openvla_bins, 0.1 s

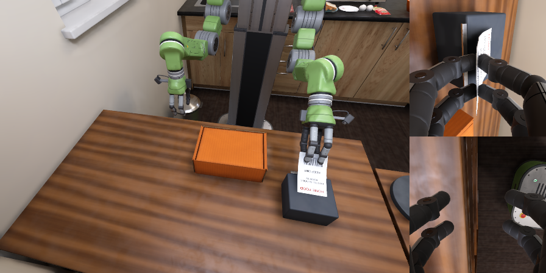R -98 -125 829, 4 67 74, 18 -73 65, 56, tips 18 -36 147, 18 36 147, -18 36 147, -18 -36 147. L 309 62 558, -14 99 -3, -16 -5 -99, 0, tips 18 5 146, 18 -6 146, -18 -5 146, -18 7 146. Base. Camera 597, -4 -65 -76

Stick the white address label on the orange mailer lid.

128 128 128 128 128 128 114 128 128 128 128 128 128 128 128 128 128 128 128 129 118 123 128 128 128 0 128 128 128 128 128 128 128 128 128 128 128 128 128 128 128
